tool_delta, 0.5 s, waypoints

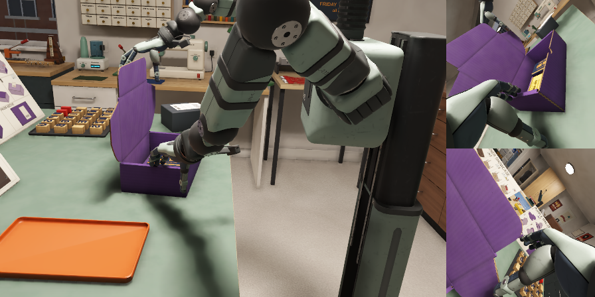R -227 202 1087, -23 97 -4, -96 -24 -16, 81, tips 12 -10 103, 18 88 105, 4 89 106, -11 90 102. L -99 371 788, -19 95 24, 60 31 -74, 81, tips 12 11 103, 18 -89 104, 4 -90 105, -11 -90 102. Base. Camera 442, 2 36 93, 100 -5 0

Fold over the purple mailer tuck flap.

R579523512484497506500t500500501i500501500m500499500 L499504507499499500500t500500500i500500500m500501500r500500500 B501500500
